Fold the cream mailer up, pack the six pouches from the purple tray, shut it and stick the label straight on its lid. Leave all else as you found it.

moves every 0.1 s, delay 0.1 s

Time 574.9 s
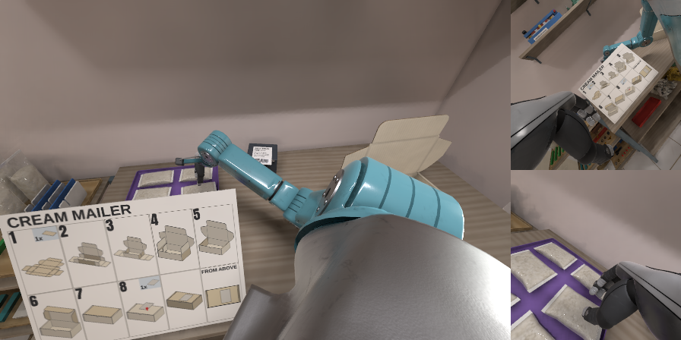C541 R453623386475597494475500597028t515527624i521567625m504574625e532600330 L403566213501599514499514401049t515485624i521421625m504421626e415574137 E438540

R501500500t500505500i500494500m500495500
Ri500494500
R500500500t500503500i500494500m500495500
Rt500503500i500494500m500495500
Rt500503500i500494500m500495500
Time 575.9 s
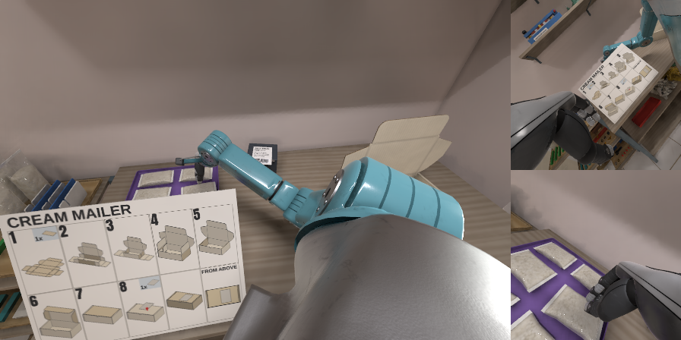C541 R453623386475597494475500597002t516538624i521551625m505559625e532600330 L403566213501599514499514401049t515485624i521421625m504421626e415574137 E438540

R498502500t500492500i500512500m500506500
R496505499t500486500i501516500m500512500
R495507498500501500500t500483500i500520500m500516500
R496507498t500482500i500520499m500517500
R496507499t500482500i499519499m500518500
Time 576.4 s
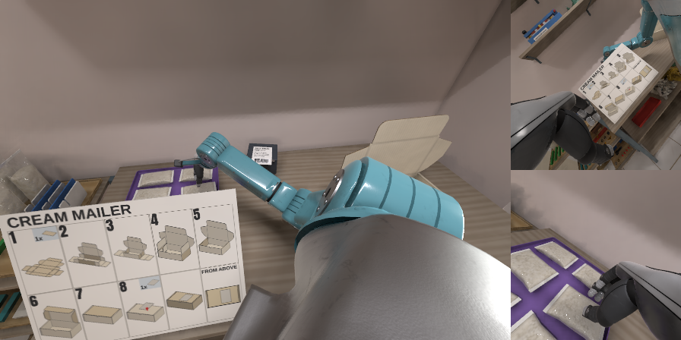C541 R452625385475597494476500597025t515527624i522566626m505568625e531601329 L403566213501599514499514401049t515485624i521421625m504421626e415574137 E438540

R497506500t500481500i500519499m500518500
R498506500t500486500i500514500m500513500
R499506500
R499506500
R498505500
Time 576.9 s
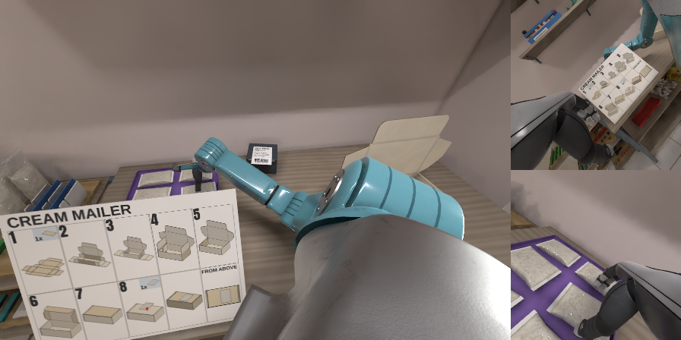C541 R450629385475597494476500597073t515503625i521591626m504591625e530602328 L403566213501599514499514401049t515485624i521421625m504421626e415574137 E438540

R499504499
hold
hold
hold
R500507500
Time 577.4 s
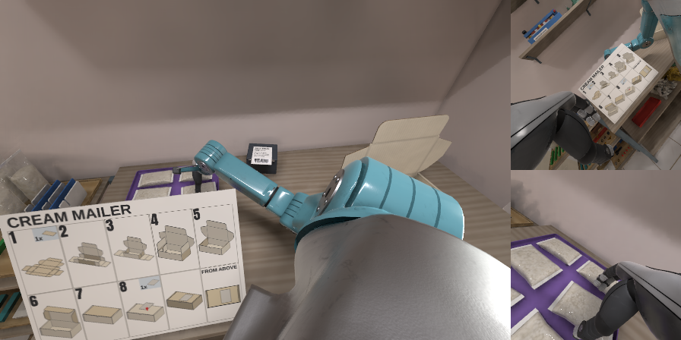C541 R450630385475597494476500597075t515502624i521592626m504592625e529602328 L403566213501599514499514401049t515485624i521421625m504421626e415574137 E438540

R500514500
R500518500
R500516500
R500510500
R500504500
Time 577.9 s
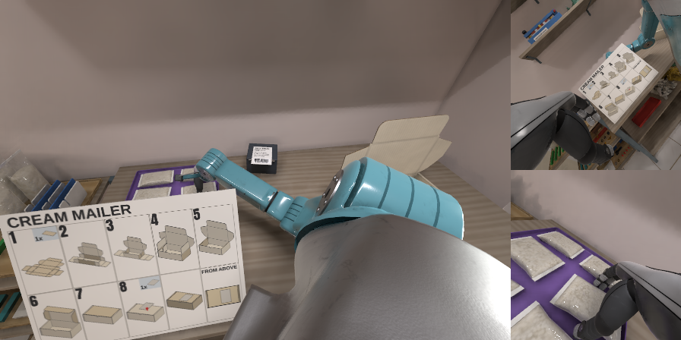C541 R450637385475597494476500597075t515502625i521592626m504591625e529603326 L403566213501599514499514401049t515485624i521421625m504421626e415574137 E438540

hold
hold
Rt500505500i500496500m499495500
hold
Ri500496500
Rt500499500i500501500m500495501
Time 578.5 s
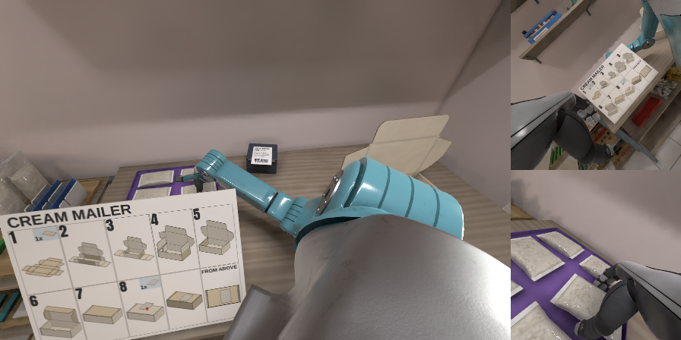C541 R450637385475597495476499597070t515504624i521590626m504589625e530604326 L403566213501599514499514401049t515485624i521421625m504421626e415574137 E438540

Rt500501500i499500500m500500501
Rt501516500i500491500m500495500
Rt502531497i499480499m500490499
Rt502541492i500473497m500485498
hold
R500502499t503539491i499472496m500484497
R500500500
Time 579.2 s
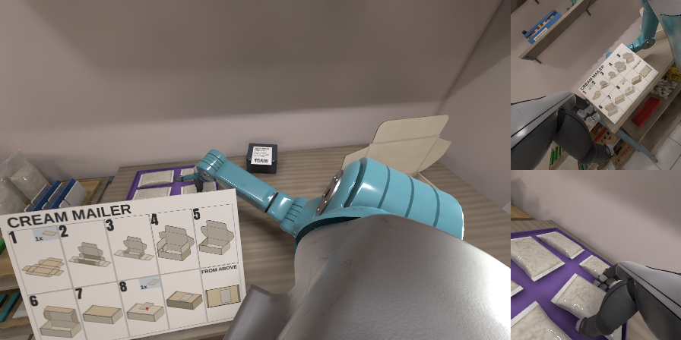C541 R450637385474597495476499597065t515508625i522588625m504589625e530604326 L403566213501599514499514401049t515485624i521421625m504421626e415574137 E438540

R500499500
hold
hold
hold
R500495500
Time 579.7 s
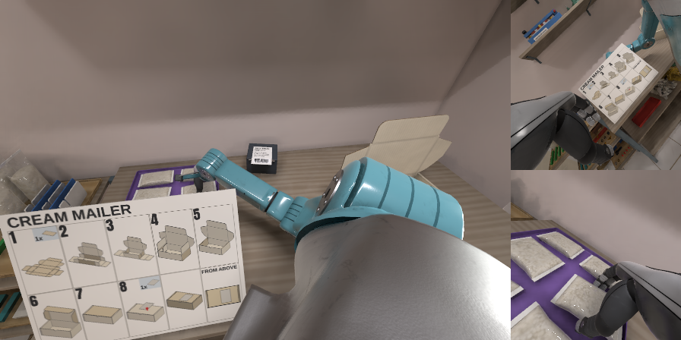C541 R450637385475597494476500597065t515508624i521588625m504588625e529603326 L403566213501599514499514401049t515485624i521421625m504421626e415574137 E438540

R501489500
R503482500
R505478501
R506475501
R506476501
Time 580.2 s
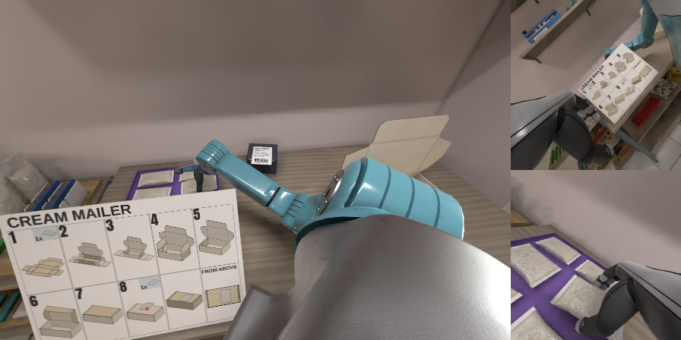C541 R451629385475597494476500597065t515508624i521587625m504588625e530602327 L403566213501599514499514401049t515485624i521421625m504421626e415574137 E438540

R504484501
hold
R500499500
hold
R504499500500502500500
R521495499499508500500
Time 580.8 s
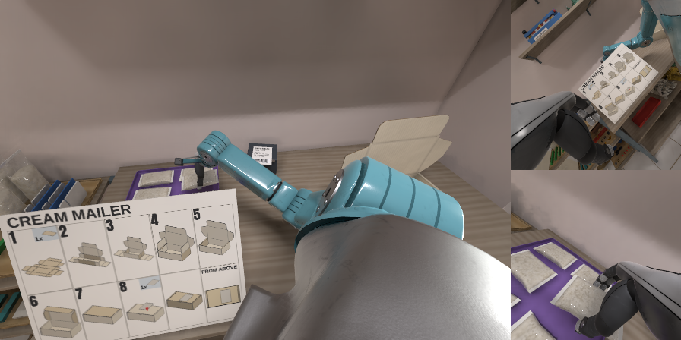C541 R453623385475597494476500597065t515508624i521587625m504588625e531601329 L403566213501599514499514401049t515485624i521421625m504421626e415574137 E438540

R540491497498514500500e526503494
R550489496498517500500e531503492
R552489497498518500500
R552489497497519499500
R552490496497519499500
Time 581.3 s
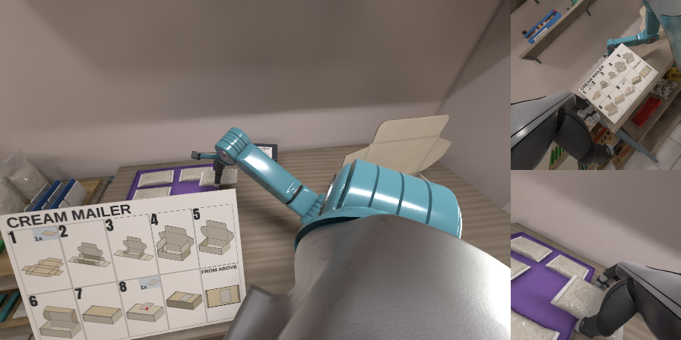C541 R473619384473596498500502600065t515508624i521587625m504588625e543602325 L403566213501599514499514401049t515485624i521421625m504421626e415574137 E438540

R552490495497518499500
R551491493496518500500
R551493491495517500500
R551495488493517499500t502540492m501485498e518501486
R550498484492517499500e517501485
